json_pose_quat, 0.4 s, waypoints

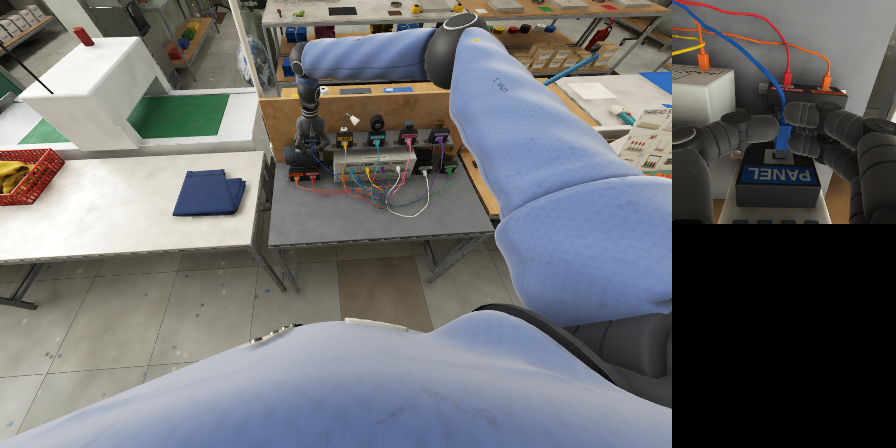R 919 46 200, 3 5 -100, -4 100 4, 5, tips 0 -16 158, 15 9 159, -15 14 160. Base. Camera 128 -8 877, 52 -3 -86, -6 -100 0
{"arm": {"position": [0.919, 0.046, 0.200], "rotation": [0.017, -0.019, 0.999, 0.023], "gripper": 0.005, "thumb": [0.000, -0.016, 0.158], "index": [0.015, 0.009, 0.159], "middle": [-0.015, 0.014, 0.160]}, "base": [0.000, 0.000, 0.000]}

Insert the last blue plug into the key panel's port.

{"arm": {"position": [0.929, 0.045, 0.200], "rotation": [0.017, -0.019, 0.999, 0.022], "gripper": 0.000, "thumb": [0.000, -0.002, 0.149], "index": [0.015, -0.001, 0.153], "middle": [-0.015, 0.002, 0.153]}}
